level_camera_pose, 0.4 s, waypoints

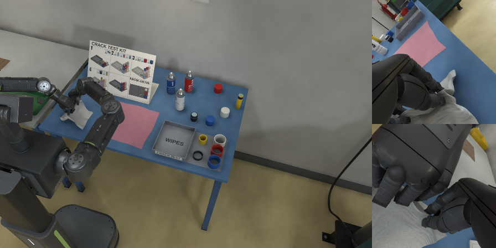R -551 1269 1156, 0 100 0, -93 0 37, 0, tips 15 32 106, 20 45 106, 3 43 106, -11 39 103, -23 39 92. L -576 1269 1079, 0 100 0, -97 0 23, 0, tips 12 -29 106, 19 -40 105, 3 -43 105, -11 -39 103, -23 -39 92. Base. Camera 1356, 5 78 63, 100 -6 0
R362817539500600500407500537000t500500500i500500500m500500500r500500500l500500500 L356817520500600500403500523000t500500500i500500500m500500500r500500500l500500500 B500500500

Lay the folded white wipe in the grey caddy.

R362800539500600500407500537000t500521492i497488495m500495498r500500499l500501500 L356801520500600500403500523000t502478492i497508497m500503499r500501499
